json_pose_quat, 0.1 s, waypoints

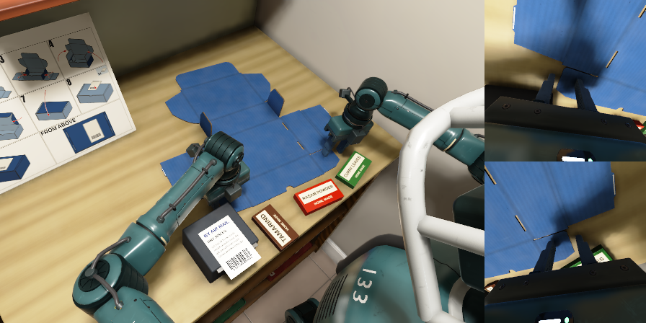R 455 -336 18, 2 10 -99, -14 -98 -10, 40. L 452 11 15, 1 -10 -100, 13 -99 10, 39. Base. Camera 113 269 758, 45 -39 -80, -50 -85 13
{"right": {"position": [0.455, -0.336, 0.018], "rotation": [0.052, -0.996, 0.073, -0.008], "gripper": 0.040}, "left": {"position": [0.452, 0.011, 0.015], "rotation": [0.050, 0.997, 0.064, 0.003], "gripper": 0.039}, "base": [0.000, 0.000, 0.000]}

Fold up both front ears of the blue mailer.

{"right": {"position": [0.454, -0.329, 0.014]}, "left": {"position": [0.454, 0.006, 0.015]}}
